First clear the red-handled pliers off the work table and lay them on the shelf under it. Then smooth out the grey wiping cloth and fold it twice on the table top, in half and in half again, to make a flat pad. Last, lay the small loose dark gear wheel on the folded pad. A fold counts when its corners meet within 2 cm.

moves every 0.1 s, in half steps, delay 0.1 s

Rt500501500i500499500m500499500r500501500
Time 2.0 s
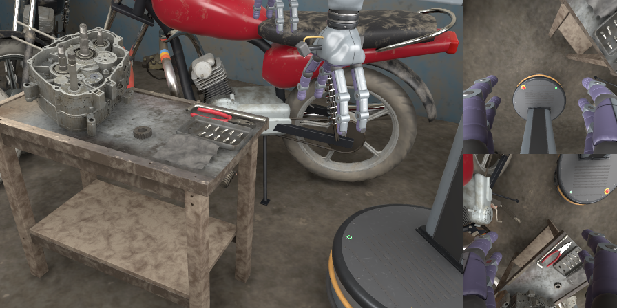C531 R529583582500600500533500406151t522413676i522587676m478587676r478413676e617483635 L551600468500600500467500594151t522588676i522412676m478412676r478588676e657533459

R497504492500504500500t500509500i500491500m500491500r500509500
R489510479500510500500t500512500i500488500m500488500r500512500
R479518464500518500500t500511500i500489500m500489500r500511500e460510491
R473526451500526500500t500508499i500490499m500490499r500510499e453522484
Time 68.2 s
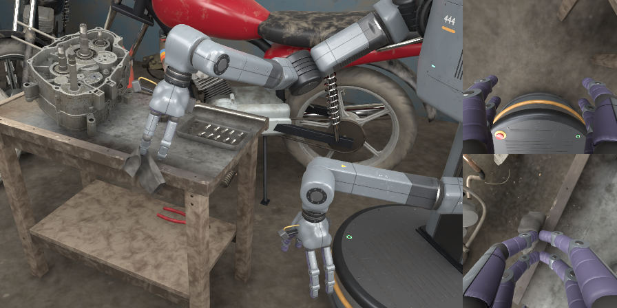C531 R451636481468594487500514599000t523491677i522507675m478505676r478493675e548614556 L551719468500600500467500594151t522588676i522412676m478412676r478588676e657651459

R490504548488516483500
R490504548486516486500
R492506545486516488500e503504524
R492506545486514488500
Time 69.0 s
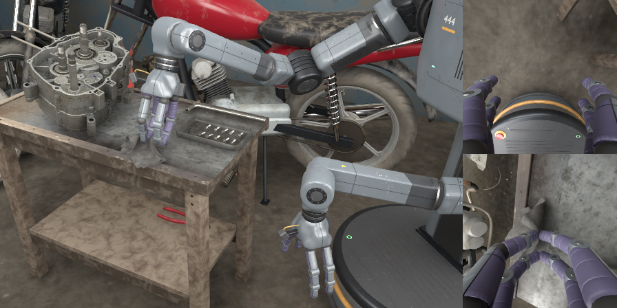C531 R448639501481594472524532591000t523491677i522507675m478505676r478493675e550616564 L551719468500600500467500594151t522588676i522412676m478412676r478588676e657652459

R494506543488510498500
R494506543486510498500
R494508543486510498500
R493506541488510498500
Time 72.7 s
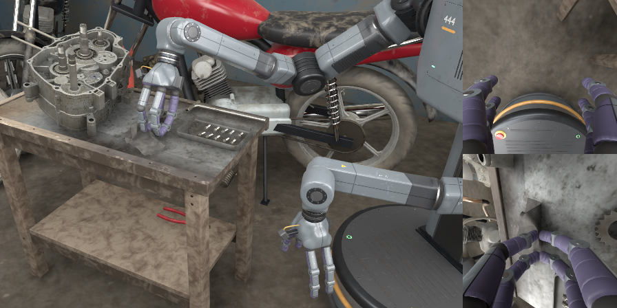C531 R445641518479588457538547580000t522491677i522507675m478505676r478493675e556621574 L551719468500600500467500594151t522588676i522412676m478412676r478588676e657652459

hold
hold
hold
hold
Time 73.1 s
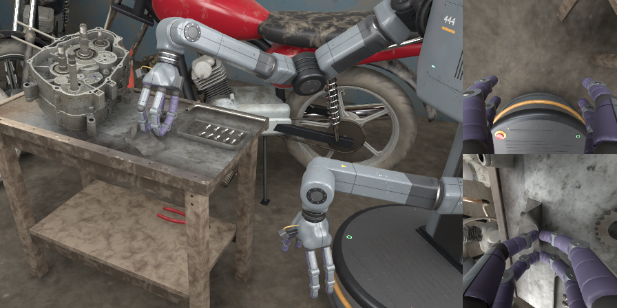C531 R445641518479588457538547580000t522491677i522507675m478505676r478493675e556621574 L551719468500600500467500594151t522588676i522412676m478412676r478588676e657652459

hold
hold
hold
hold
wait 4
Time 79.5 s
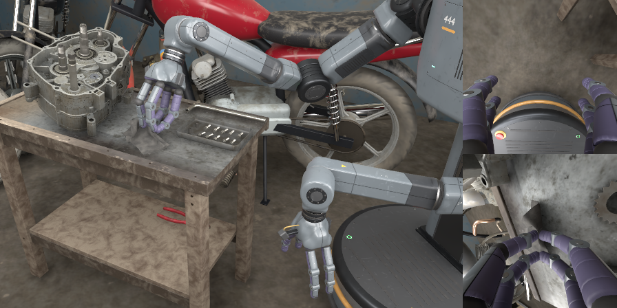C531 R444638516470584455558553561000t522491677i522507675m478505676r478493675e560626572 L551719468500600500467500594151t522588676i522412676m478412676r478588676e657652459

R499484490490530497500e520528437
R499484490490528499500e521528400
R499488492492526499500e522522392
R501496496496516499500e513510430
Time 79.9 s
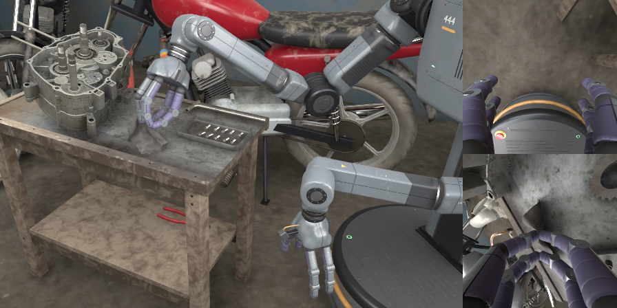C531 R443633514460580456572558539000t522491677i522507675m478505676r478493675e564631558 L551719468500600500467500594151t522588676i522412676m478412676r478588676e657651459

hold
hold
hold
R500498498500500500500
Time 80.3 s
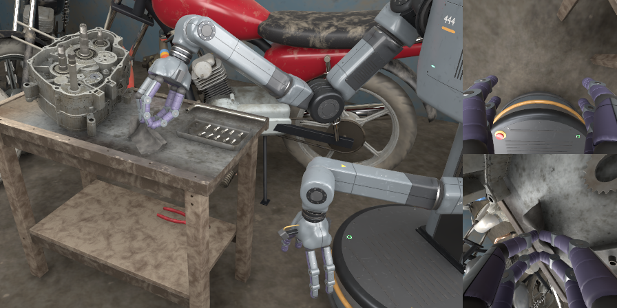C531 R443633514458580457574558535000t522491677i522507675m478505676r478493675e565633549 L551719468500600500467500594151t522588676i522412676m478412676r478588676e657651459

hold
hold
hold
hold
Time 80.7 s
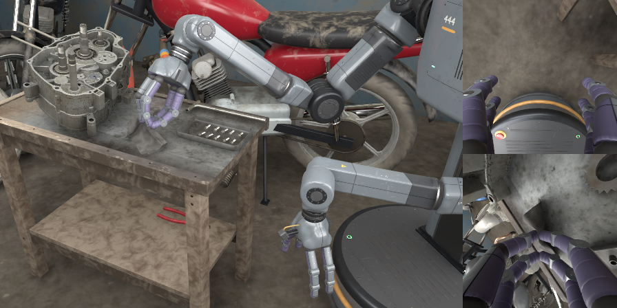C531 R443633514458580457574558535000t522491677i522507675m478505676r478493675e565632549 L551719468500600500467500594151t522588676i522412676m478412676r478588676e657651459

hold
hold
hold
hold
hold
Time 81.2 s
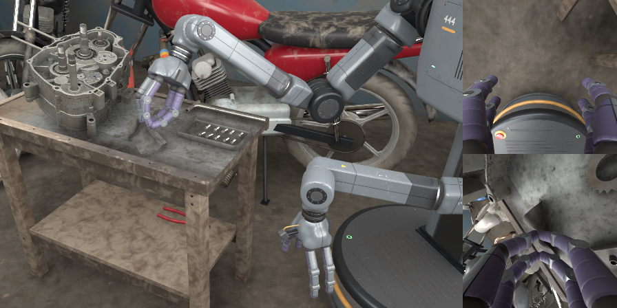C531 R443633514458580457574558535000t522491677i522507675m478505676r478493675e565632549 L551719468500600500467500594151t522588676i522412676m478412676r478588676e657651459

hold
hold
hold
R500500500
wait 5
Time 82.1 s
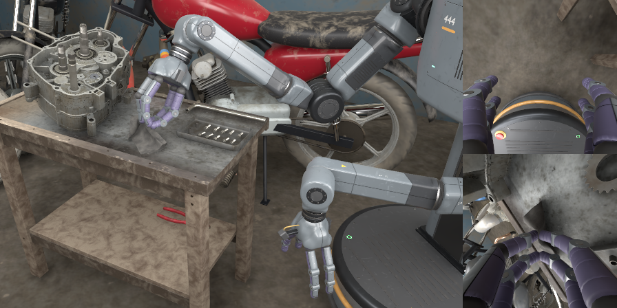C531 R443633514458580457574558535000t522491677i522507675m478505676r478493675e565632549 L551719468500600500467500594151t522588676i522412676m478412676r478588676e657651459

hold
hold
hold
hold
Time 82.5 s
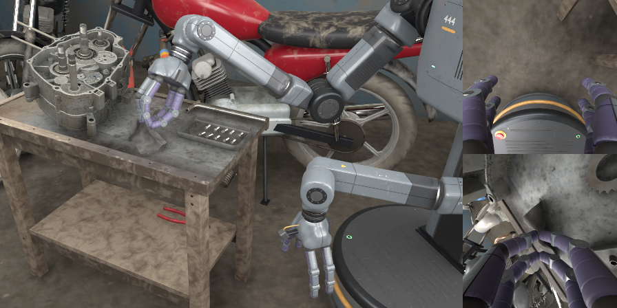C531 R443633513458580457574558535000t522490677i522507675m478505676r478493675e565632549 L551719468500600500467500594151t522588676i522412676m478412676r478588676e657651459

hold
hold
hold
hold
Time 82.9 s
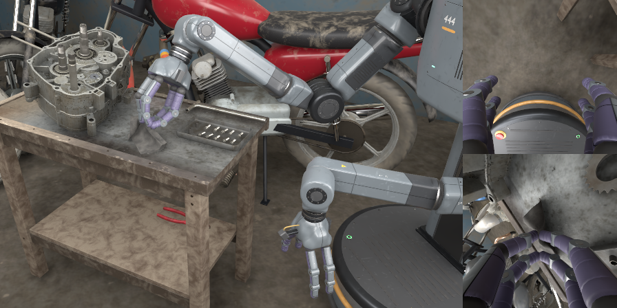C531 R443633513458580457574558535000t522491677i522507675m478505676r478493675e565632549 L551719468500600500467500594151t522588676i522412676m478412676r478588676e657651459

hold
hold
hold
hold
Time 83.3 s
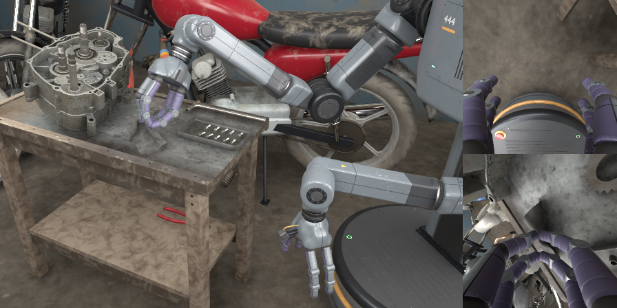C531 R443633514458580457574558535000t522491677i522507675m478505676r478493675e565632549 L551719468500600500467500594151t522588676i522412676m478412676r478588676e657651459

hold
hold
hold
hold
hold
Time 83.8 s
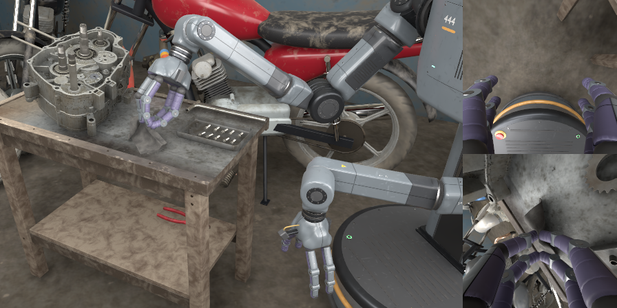C531 R443633514458580457574558535000t522490677i522507675m478505676r478493675e565632549 L551719468500600500467500594151t522588676i522412676m478412676r478588676e657651459

hold
hold
hold
hold
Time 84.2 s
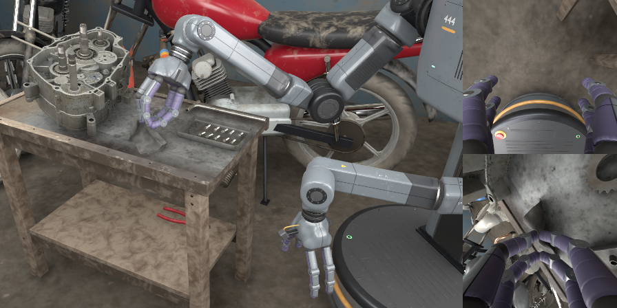C531 R443633514458580457574558535000t522490677i522507675m478505676r478493675e565632549 L551719468500600500467500594151t522588676i522412676m478412676r478588676e657651459

hold
hold
hold
hold
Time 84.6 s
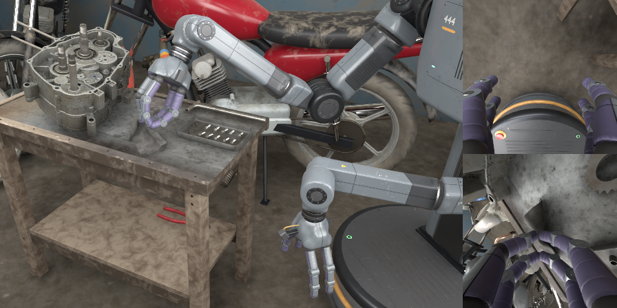C531 R443633514458580457574558535000t522491677i522507675m478505676r478493675e565632549 L551719468500600500467500594151t522588676i522412676m478412676r478588676e657651459

hold
hold
hold
hold
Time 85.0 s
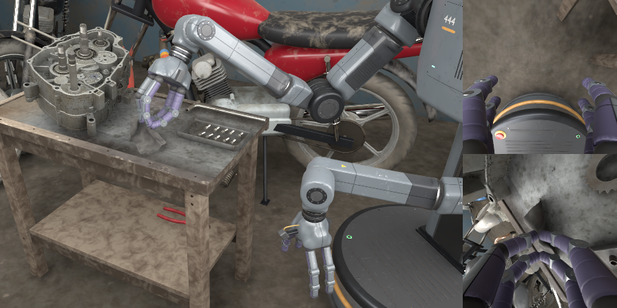C531 R443633513458580457574558535000t522491677i522507675m478505676r478493675e565632549 L551719468500600500467500594151t522588676i522412676m478412676r478588676e657651459

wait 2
R503504506502500498500
R504508512504500497500e503500490
R504510516504500497500e504502483
R506512515504500497500e504502485
R506512515506500497500e504502487
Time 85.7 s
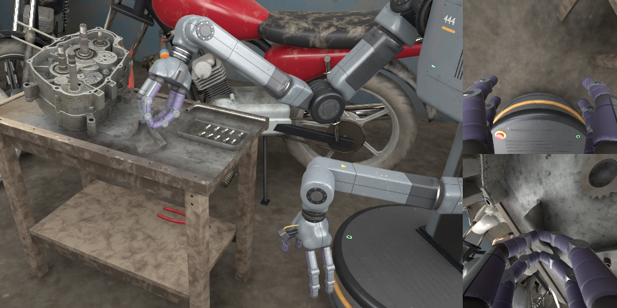C531 R444635516459581458575556536000t522491677i522507675m478505676r478493675e566633548 L551719468500600500467500594151t522588676i522412676m478412676r478588676e657651459

R506512517506498497500e502500488
R506512513506498497500e502500488
R504510512e502500488
R503506508
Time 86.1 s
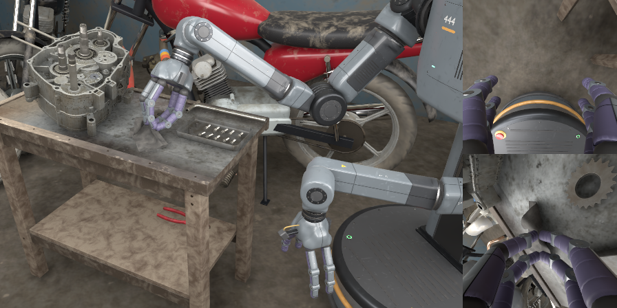C531 R445638519461584461575553539000t522491677i522507675m478505676r478493675e566633545 L551719468500600500467500594151t522588676i522412676m478412676r478588676e657652459

hold
hold
hold
hold
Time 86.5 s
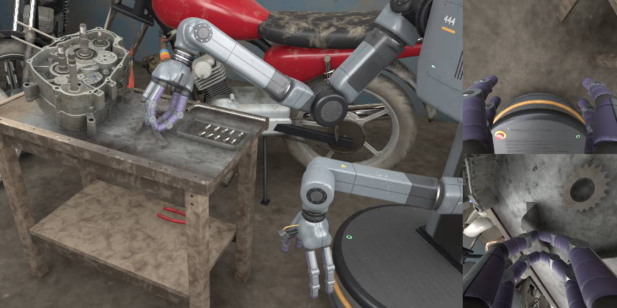C531 R446638520461584461576553539000t522491677i522507675m478505676r478493675e567633544 L551719468500600500467500594151t522588676i522412676m478412676r478588676e657652459

hold
hold
hold
hold
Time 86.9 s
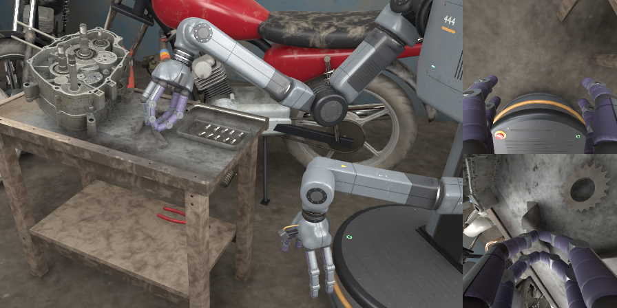C531 R446638520461584461576553539000t522491677i522507675m478505676r478493675e567633544 L551719468500600500467500594151t522588676i522412676m478412676r478588676e657652459

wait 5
Rt500525486i500469482m500470481r500530482
Rt500515491i500482490m500483489r500518490
Rt500499497i500502498m500503498r500499498
Rt500490499i500513501m500514501r500487501
Rt500489499i500515502m500514501r500487501
Ri500513502
Rt500497500i500505501
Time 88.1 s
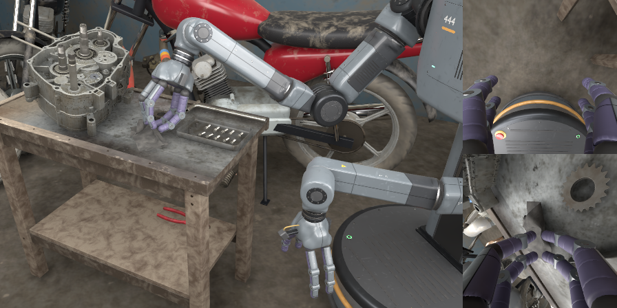C531 R446638520461584461576553539014t522482676i522516675m478516676r478484676e567633544 L551719468500600500467500594151t522588676i522412676m478412676r478588676e657652459

hold
R500496500
R500486500e494492489
R500474500e491486477
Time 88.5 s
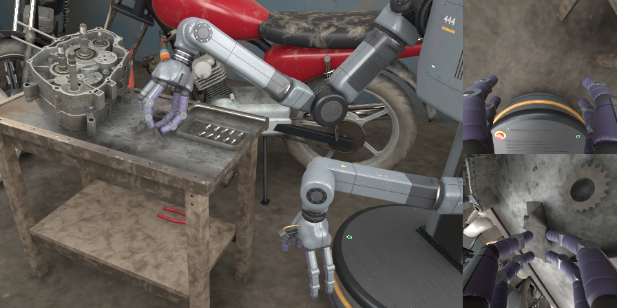C531 R446638520461584461576553539023t522479676i522521676m478521676r478480676e567633544 L551719468500600500467500594151t522588676i522412676m478412676r478588676e657652459

R500464498e486482472
R500462500
R500466498
R500476500
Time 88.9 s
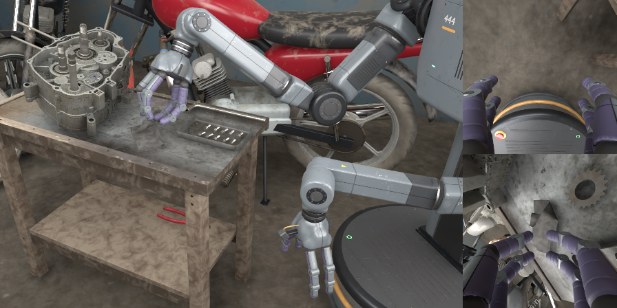C531 R446632520461584461575553539023t522479676i522521676m478521676r478480676e564630539 L551719468500600500467500594151t522588676i522412676m478412676r478588676e657651459

R500486500
hold
hold
R496502499507488505500
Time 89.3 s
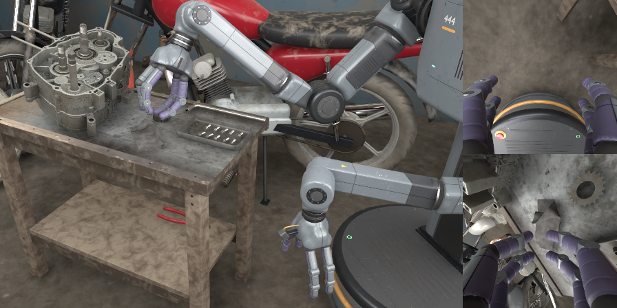C531 R446628520461584462576553539023t522479676i522521676m478521676r478480676e563628539 L551719468500600500467500594151t522588676i522412676m478412676r478588676e657651459

R491502495512476511500
R489500493512472513500
R487500496512470513500
R487500496512470513500
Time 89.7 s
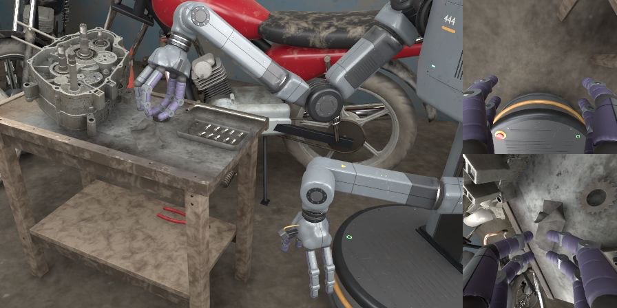C531 R444628519462584462566554553023t522479676i522521676m478521676r478480676e562628542 L551719468500600500467500594151t522588676i522412676m478412676r478588676e657651459

R487500494512470513500
R489502493512470515500
R489500493512470515500
R487500494512470515500
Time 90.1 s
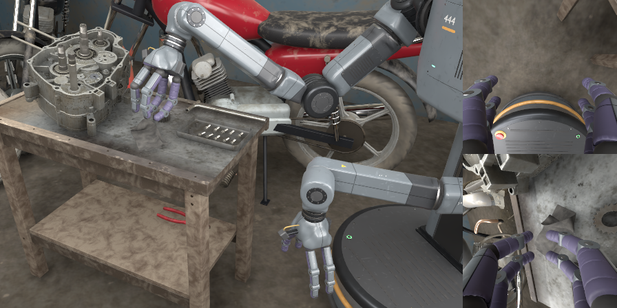C531 R441628518462584461545553571023t522479676i522521676m478521676r478480676e559627546 L551719468500600500467500594151t522588676i522412676m478412676r478588676e657651459

R487500496512470515500t500499500m500501500r500499500
R489502495512470513500
R487500496512470513500
R487500494512470515500e489490524
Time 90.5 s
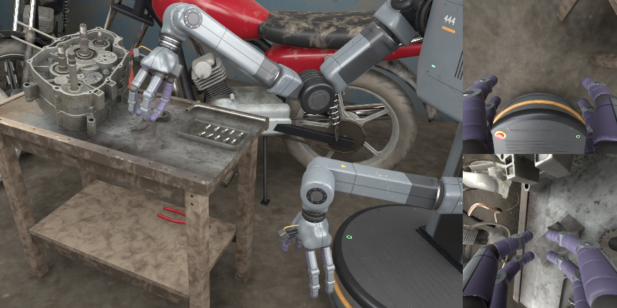C531 R439629517463584460522549584023t522479676i522521676m478521676r478479676e557625550 L551719468500600500467500594151t522588676i522412676m478412676r478588676e657651459

R489500493512470515500
R489500495512470513500
R487500494512470513500i500501500
R487500494512470515500
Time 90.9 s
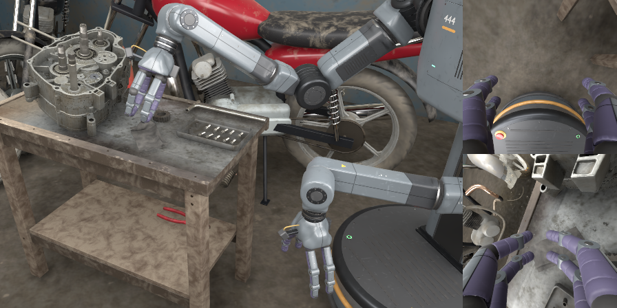C531 R436629516464584460496542591023t522478676i522521676m478522676r478479676e555623554 L551719468500600500467500594151t522588676i522412676m478412676r478588676e657651459

R489502495512470515500
R489500495512470515500
R487498496512470513500
R487500494514470512500
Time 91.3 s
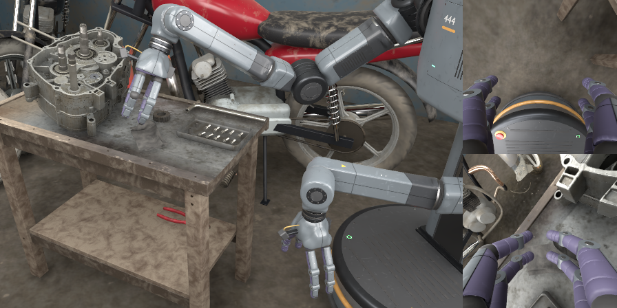C531 R433629514464584460471531590024t522478676i522522676m478522676r478479676e553620557 L551719468500600500467500594151t522588676i522412676m478412676r478588676e657651459

R489502493512470515500m500501500r500499500
R489500493512470515500
R487500494512470513500
R487500496512470513500
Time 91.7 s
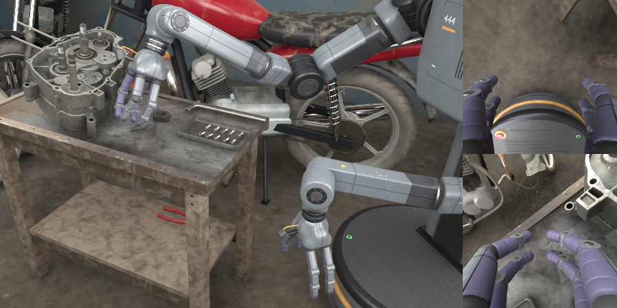C531 R431629513465585460450520585024t522478676i522522676m478522676r478478676e550617559 L551719468500600500467500594151t522588676i522412676m478412676r478588676e657651459

R489500495512472515500
R489500495512472515500
R489500493512474511500
R494500497507484507500
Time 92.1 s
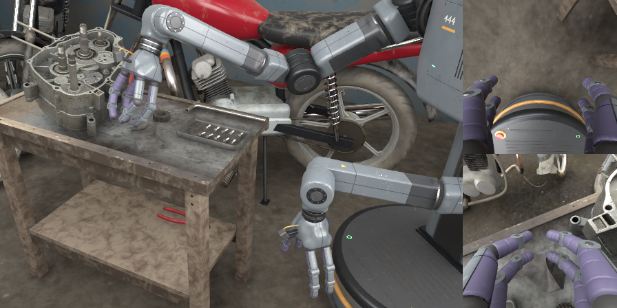C531 R428630512465585460431506572024t522478676i522522676m478522676r478478676e548614560 L551719468500600500467500594151t522588676i522412676m478412676r478588676e657651459

hold
hold
R500498500
R502500500500502498500
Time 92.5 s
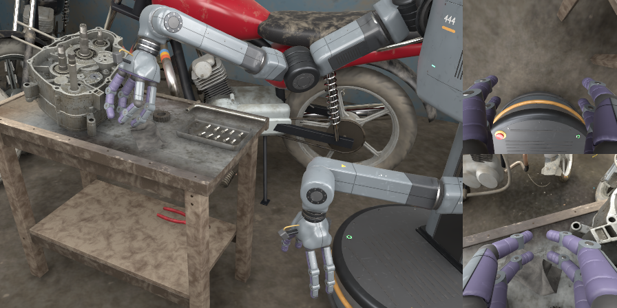C531 R427630511466585460424500565024t522478676i522522676m478522676r478478676e548613561 L551719468500600500467500594151t522588676i522412676m478412676r478588676e657651459

R510502499505506493500
R518506498512512486500i500498500m500499500r500501500
R524508495516516482500i500499500
R526510495517518480500
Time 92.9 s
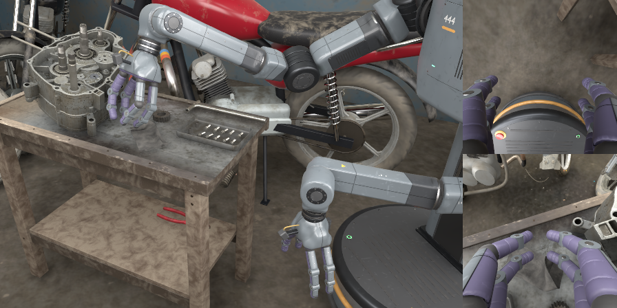C531 R428630512468587464426501568024t522478676i522522676m478522676r478478676e547612559 L551719468500600500467500594151t522588676i522412676m478412676r478588676e657651459

R528510496517520478500t500503499i500495498m500495498r500505498
R528510496519520477500t500502500i500499500m500498500r500502500
R528510496519518477500t500503499i500494498m500495498r500505498
R528512496517518478500t500507498i500489496m500489497r500510497
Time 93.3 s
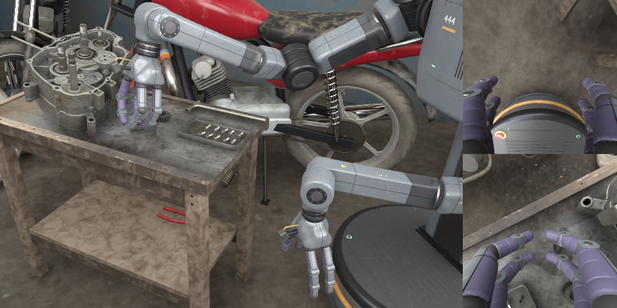C531 R435633511480596482438502579019t522480675i522518675m478519675r478481675e545608554 L551719468500600500467500594151t522588676i522412676m478412676r478588676e657651459

R526518497517518478500t500500501i500502501m500501501r500499501
R524522495515518480500i500505502
R520524495512514482500
R514524496508510487500
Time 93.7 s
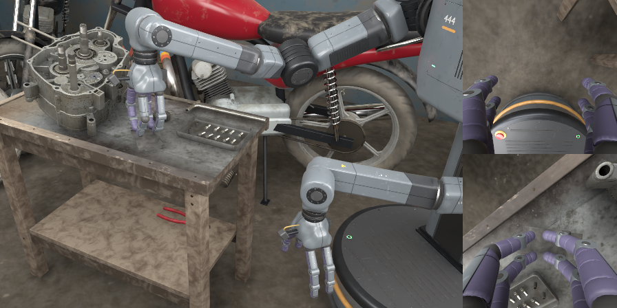C531 R441637511495600496450501587016t522482676i522517675m478517675r478483675e542603547 L551719468500600500467500594151t522588676i522412676m478412676r478588676e657651459

R506522497
R502518500
R500512500
hold
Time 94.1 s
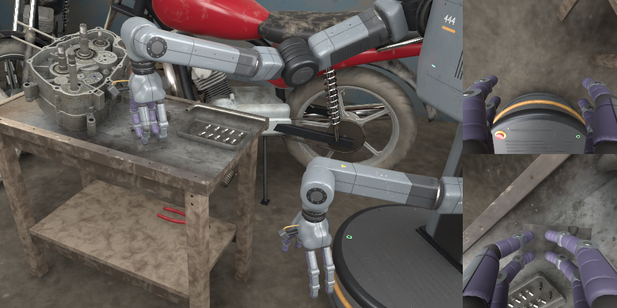C531 R444642510500600500454500589019t522481676i522519676m478519676r478481676e542602545 L551719468500600500467500594151t522588676i522412676m478412676r478588676e657651459

hold
hold
hold
hold
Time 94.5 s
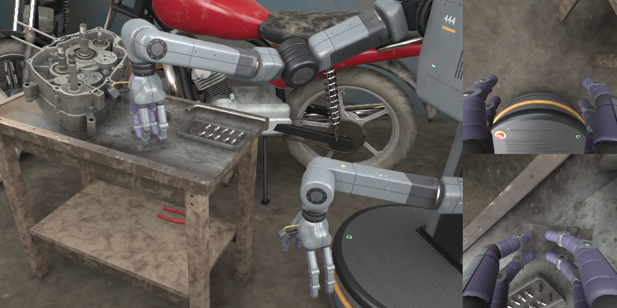C531 R443643510500600500454500589019t522481676i522519676m478519676r478481676e542602545 L551719468500600500467500594151t522588676i522412676m478412676r478588676e657651459

hold
hold
Rt500499500i500501500m500501500r500499500
R502502500
R506502497500496500500i500501500r500499500
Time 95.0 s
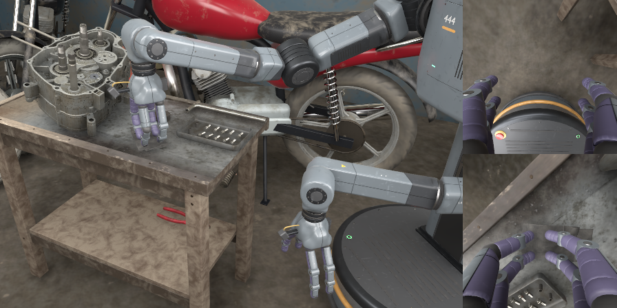C531 R443643510500600500454500589019t522481676i522519676m478520676r478481676e542602545 L551719468500600500467500594151t522588676i522412676m478412676r478588676e657651459

R515502492500486500500r500499500
R524502485500478500500
R530502482500474500500
R532502480500472500500
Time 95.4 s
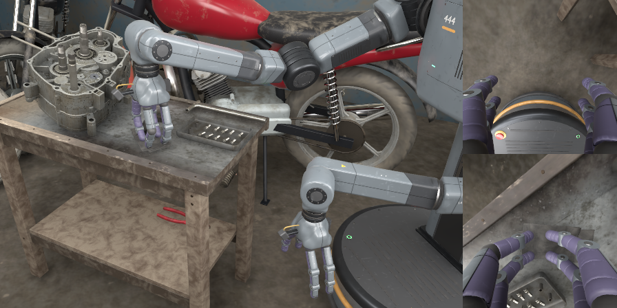C531 R446643509500600500446500584021t522480676i522520676m478520676r478480676e544606546 L551719468500600500467500594151t522588676i522412676m478412676r478588676e657651459

R532504480500470500500
R532502480500470498500t500499500i500501500m500501500
R532502480500470498500
R530504482500472500500t501498500
